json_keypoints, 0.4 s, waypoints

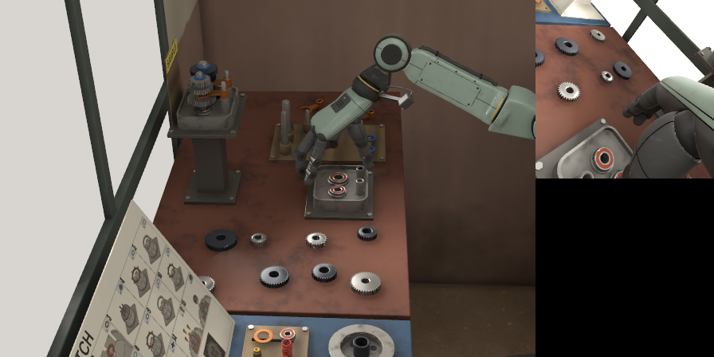R 516 134 86, 0 0 -100, 74 68 0, 115, tips 20 -11 148, 30 122 150, 8 122 150, -13 48 80. Base. Camera -75 1550 1079, 39 -74 -55, -90 -44 -5
{"arm": {"points": [516.3, 134.0, 206.0, 466.7, 89.0, 85.9, 565.9, 179.9, 86.2], "thumb": [20.5, -11.4, 148.1], "index": [30.2, 122.4, 150.1], "middle": [7.8, 122.2, 150.2], "ring": [-13.1, 48.1, 79.6]}, "base": [0.0, 0.0, 0.000]}

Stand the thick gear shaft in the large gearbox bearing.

{"arm": {"points": [524.3, 126.2, 219.0, 478.4, 83.9, 98.4, 572.1, 169.8, 99.6], "thumb": [19.4, -6.4, 149.2], "index": [30.6, 118.9, 150.7], "middle": [8.4, 120.7, 150.1], "ring": [-13.2, 48.1, 79.7]}, "base": [-0.2, 0.0, 0.000]}
